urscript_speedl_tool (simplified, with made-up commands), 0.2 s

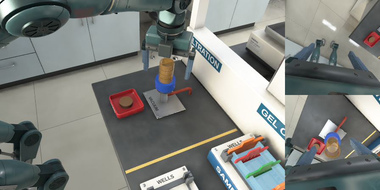R 66 415 487, 0 100 1, 95 0 -32, 110. L -280 316 669, 0 100 0, 67 0 -74, 110. Camera 554, 0 73 68, 100 1 0

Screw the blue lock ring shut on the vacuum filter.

right: speedl(in_tool([-0.006, -0.010, -0.201, 0.00, 0.00, -0.02]), a=5)
right: rq_move(0)
left: speedl(in_tool([0.000, 0.000, 0.000, 0.00, 0.00, 0.00]), a=5)
left: rq_move(0)
